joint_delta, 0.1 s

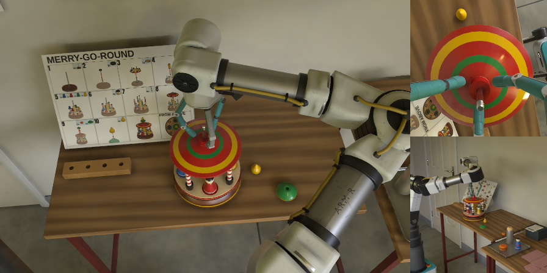R joints 122 55 -96 123 110 -95 -61, 507 -216 217, 0 0 -100, -61 79 0, 43, tips 0 -28 199, 24 14 200, -24 14 199. Torso joints 262. Base. Camera -40 -152 979, 58 -7 -81, -18 -98 -4

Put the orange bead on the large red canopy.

R517519494457505475442501t500500499i500500499m500500500 B500500500
